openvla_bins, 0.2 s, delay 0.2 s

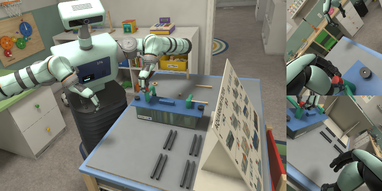R -208 50 810, 11 84 53, 88 17 -45, 37, tips 12 14 104, 20 64 105, 5 64 105. L 10 -30 914, 11 87 49, 42 -48 77, 12, tips 12 -26 104, 20 -48 105, 4 -52 104. Base. Camera 1364, -11 -84 -52

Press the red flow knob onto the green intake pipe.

128 128 128 128 128 128 117 128 128 128 128 128 128 128 128 128 128 126 127 128 128 128 0 128 128 128 128 128 128 128 128 128 128 128 128
